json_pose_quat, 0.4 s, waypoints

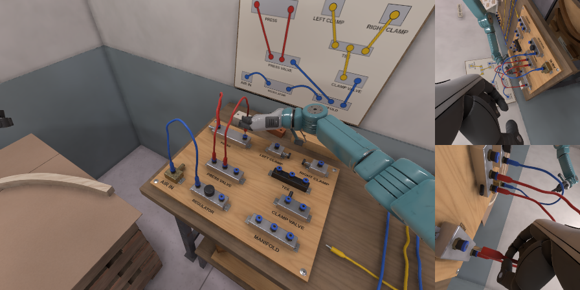R 664 -235 127, 85 29 -43, -25 96 16, 0, tips 17 40 106, 19 56 106, 6 45 63. L 519 322 334, 75 -16 -64, 20 98 -1, 10, tips 18 -29 107, 18 -65 108, 6 -44 74. Base. Head -13 46. Camera 134 -17 583, 68 -15 -72, -22 -98 0
{"right": {"position": [0.664, -0.235, 0.127], "rotation": [0.515, -0.065, 0.844, 0.135], "gripper": 0.000, "thumb": [0.017, 0.040, 0.106], "index": [0.019, 0.056, 0.106], "middle": [0.006, 0.045, 0.063]}, "left": {"position": [0.519, 0.322, 0.334], "rotation": [0.422, 0.089, 0.901, -0.045], "gripper": 0.010, "thumb": [0.018, -0.029, 0.107], "index": [0.018, -0.065, 0.108], "middle": [0.006, -0.044, 0.074]}, "base": [0.000, 0.000, 0.000], "head": [-0.219, 0.800]}

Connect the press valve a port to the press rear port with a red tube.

{"right": {"position": [0.665, -0.236, 0.119], "thumb": [0.022, 0.063, 0.089], "index": [0.023, 0.037, 0.093]}, "left": {"rotation": [0.422, 0.088, 0.901, -0.044], "thumb": [0.018, -0.029, 0.106], "index": [0.018, -0.064, 0.108]}}
